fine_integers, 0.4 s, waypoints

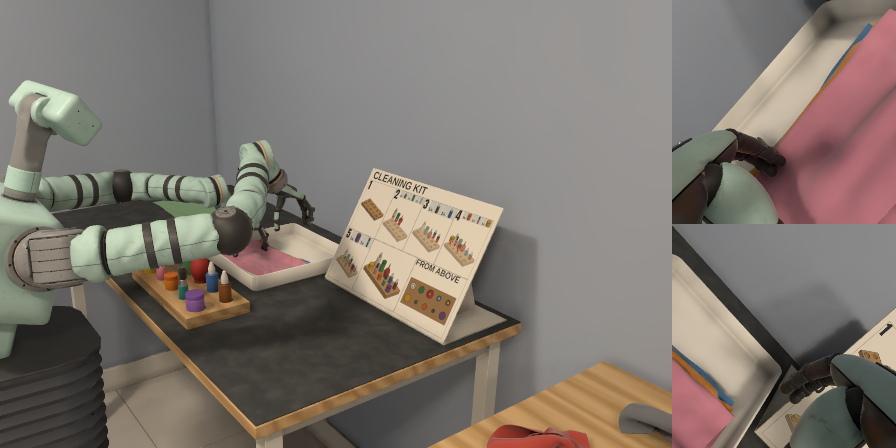R 690 -125 947, -1 -1 -100, 100 0 -1, 69, tips 13 -2 104, 18 80 105, 4 80 105. L 673 67 822, -2 0 -100, -100 0 2, 76, tips 13 4 104, 18 -85 104, 4 -84 104. Base. Camera -110 -1445 1461, 55 77 -32, 82 -58 0
69011,-12452,94661,22194,22228,-131,6940,1250,-168,10448,1760,8015,10510,358,8049,10521,67297,6665,82189,22106,-22144,-203,7605,1268,423,10429,1759,-8475,10447,351,-8409,10430,0,0,0

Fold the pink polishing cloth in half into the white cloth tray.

69030,-12454,94654,22193,22227,-134,6938,1254,-192,10443,1756,7979,10519,362,8070,10521,66566,6692,82207,22089,-22141,-231,6209,1271,-836,10593,1757,-7424,10672,352,-7999,10538,2,2,0
